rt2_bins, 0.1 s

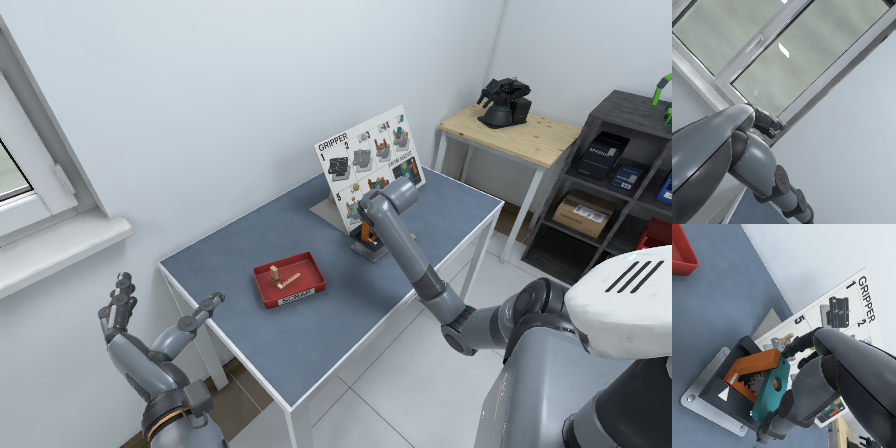R 493 -534 906, -9 -39 -92, 93 -36 6, 62, tips 16 -8 123, 28 97 125, 6 44 64, -14 42 56. L 556 69 1204, 39 -92 -1, -91 -39 -14, 96, tips 17 13 122, 29 -106 123, 6 -107 125, -18 -107 121. Camera 223 233 1582, 35 -67 -65, -89 -46 0

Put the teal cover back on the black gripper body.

0 128 127 126 126 129 128 130 128 128 128 128 128 128 128 128 128 128 128 128 128 128 128 128 128 128 0 128 128 128 128 128 128 128 128 128 128 128 128
